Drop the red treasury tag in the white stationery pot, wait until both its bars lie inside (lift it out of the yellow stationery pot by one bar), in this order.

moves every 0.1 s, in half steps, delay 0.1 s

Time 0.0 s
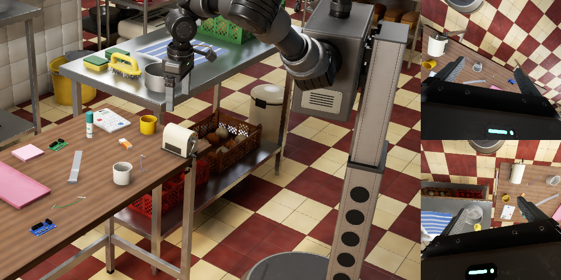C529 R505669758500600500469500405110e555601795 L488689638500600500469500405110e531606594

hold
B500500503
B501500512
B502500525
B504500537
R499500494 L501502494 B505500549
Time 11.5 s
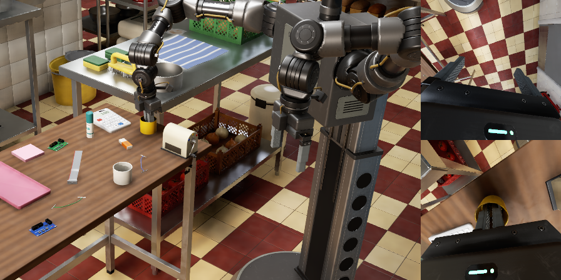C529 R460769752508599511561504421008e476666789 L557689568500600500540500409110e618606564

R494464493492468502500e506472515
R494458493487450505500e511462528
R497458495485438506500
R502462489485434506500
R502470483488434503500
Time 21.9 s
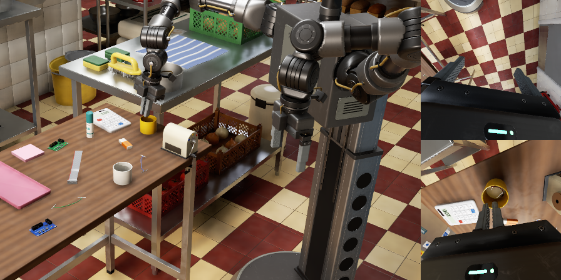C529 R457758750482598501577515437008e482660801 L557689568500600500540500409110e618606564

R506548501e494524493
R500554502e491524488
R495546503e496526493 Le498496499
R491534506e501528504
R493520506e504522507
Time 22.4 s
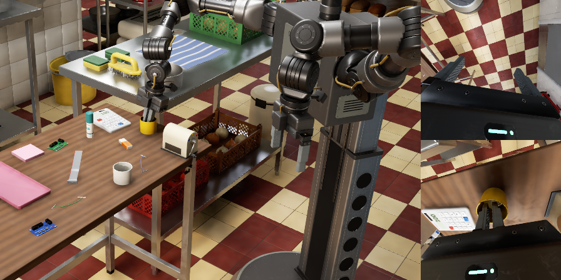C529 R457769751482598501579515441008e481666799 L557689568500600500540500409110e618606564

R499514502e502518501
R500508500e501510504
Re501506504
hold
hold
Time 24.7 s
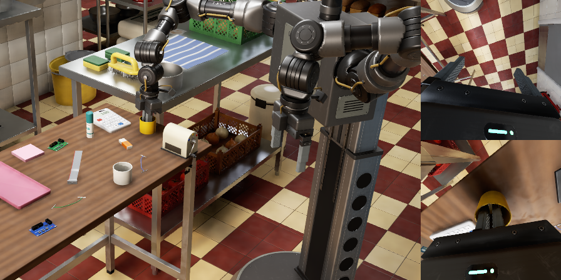C529 R457772751494600499555503416008e481670799 L557689568500600500540500409110e618606564

hold
R502506501500500500500
hold
hold
hold
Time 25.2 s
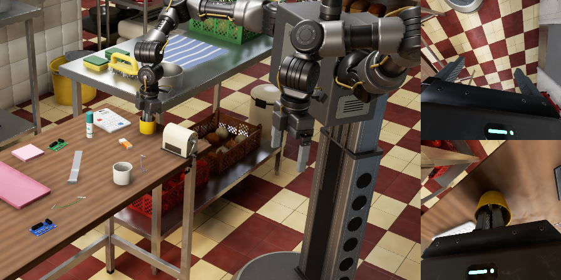C529 R457772751494600499554503416008e481670799 L557689568500600500540500409110e618606564

hold
hold
R500496502
R502486501
R504468499500500498500
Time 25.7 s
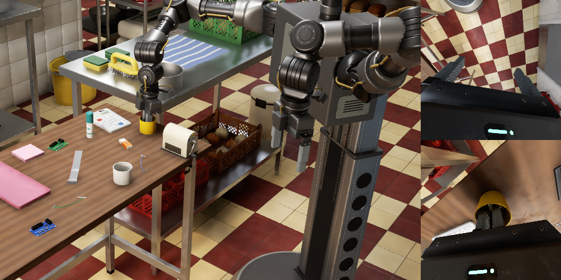C529 R457772751494600500554503416008e481670800 L557689568500600500540500409110e618606564

R505452497499498496500
R499438494501498494500e497460497 Le498500500
R489436488502496491500
R462454478503498493500
R442478470
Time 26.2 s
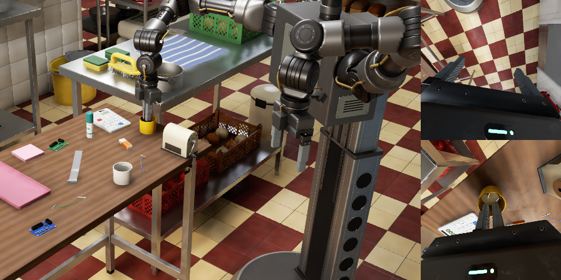C529 R457759750499600500556500417008e480662798 L557689569500600500540500409110e618606564

R445494474
R463498482
R482498492
hold
hold
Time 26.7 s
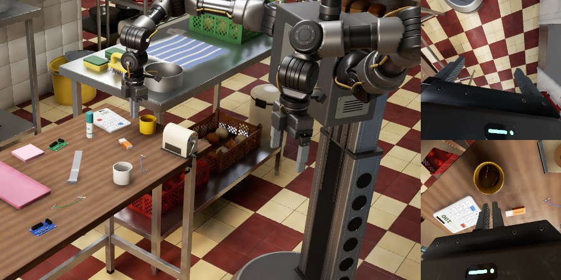C529 R447757745500600500556500417008e477662790 L557689568500600500540500409110e618606564

hold
hold
hold
hold
hold
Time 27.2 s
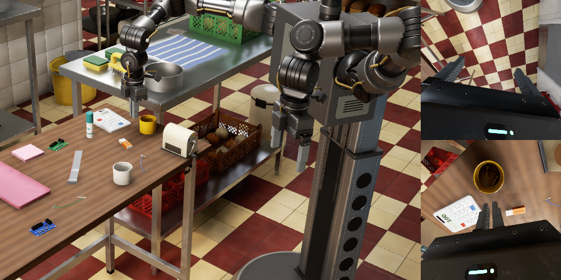C529 R447757745500600500556500417008e477662791 L557689568500600500540500409110e618606564

hold
hold
hold
hold
hold
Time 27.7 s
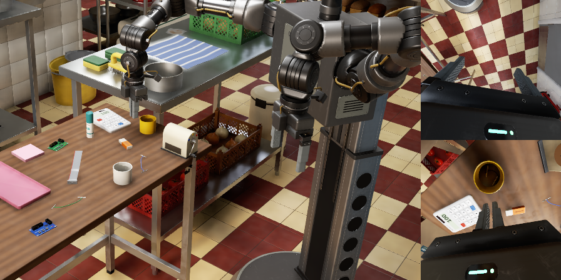C529 R447757745500600500556500417008e477662791 L557689568500600500540500409110e618606564

hold
hold
hold
R507500504501506504503
R516500509502514508503
R526500515503524512500
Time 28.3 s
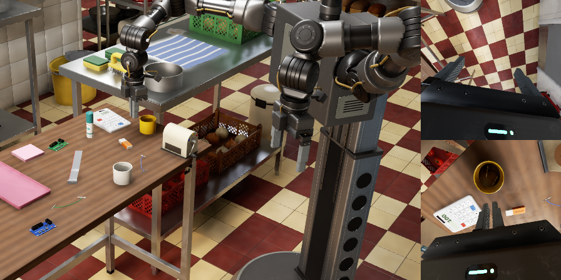C529 R448757746498600501554502416011e478662792 L557689568500600500540500409110e618606564

R531500518501530514497
R533502519502532516500
R533502519502530518500
R528510516503526514500e505504511
R524520513503522512500e500506502
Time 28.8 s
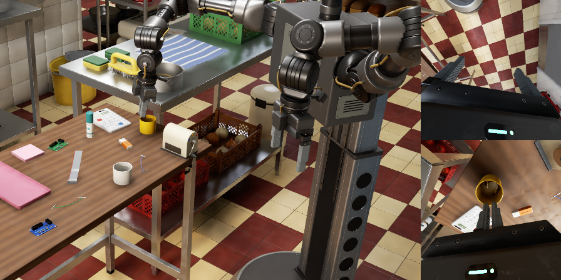C529 R455758750486599505531509405006e481663799 L557689568500600500540500409110e618605564

R514540507
R505554505500504502500
R497550505
R496540507
R497526507
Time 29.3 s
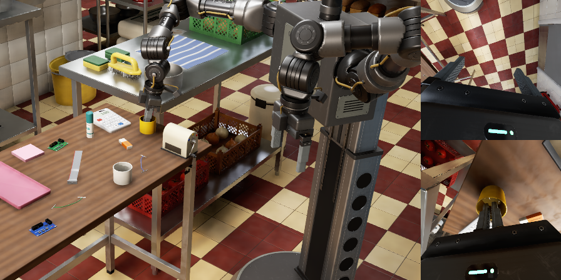C529 R457767751483598507523511403006e480668798 L557689568500600500540500409110e618606564

R499516504
R500512502
R500512500
R500508498497500497500
R500504498494500491500
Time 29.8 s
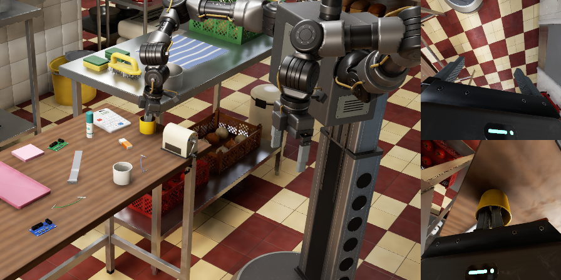C529 R457772752483598507523511403006e480671798 L557689568500600500540500409110e618606564

R501502498493500487500
R503502497493500487500
R501502496491500488500
R501502498491500490500
R501502498496500493500
